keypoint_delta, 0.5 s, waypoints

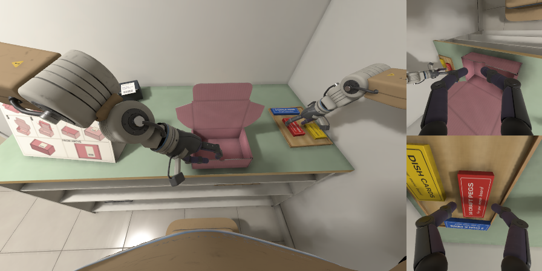R 458 485 469, -4 94 34, -99 0 -13, 68, tips 0 -43 146, 0 41 147. L 21 341 193, 61 77 16, -78 62 2, 24, tips 0 21 146, 0 -20 147. Base. Head -2 51. Camera 524, 0 78 63, 100 0 0

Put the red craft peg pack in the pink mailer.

R500517499495499500504500502t500503500i500498500 L500500500496503500503497500t500500500i500500500 B500500500
